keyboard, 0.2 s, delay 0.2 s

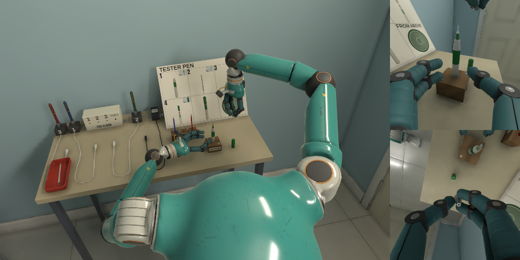R 121 676 950, 1 100 1, -55 0 83, 1, tips 0 -8 146, 12 11 148, -12 8 146. L -6 790 929, 86 5 50, 50 0 -86, 38, tips 0 28 146, 12 -27 147, -12 -26 147. Base. Camera 863, -4 62 78, 100 6 0

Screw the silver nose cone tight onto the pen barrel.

R> q8 x1 L> d11 w5 x7 thumb 0 -5 0 index 0 6 0 middle 0 5 0
